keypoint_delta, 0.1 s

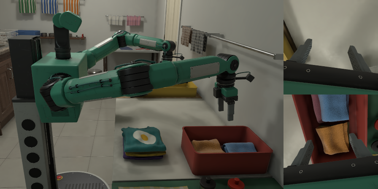R 356 390 882, 16 99 3, 10 1 -99, 79. L 169 425 1457, -2 99 -14, -24 -14 -96, 80. Base. Camera 610, 1 34 94, 100 -3 0

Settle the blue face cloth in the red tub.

R529526508505500492504498506 L500500500500500500500500500 B500500500
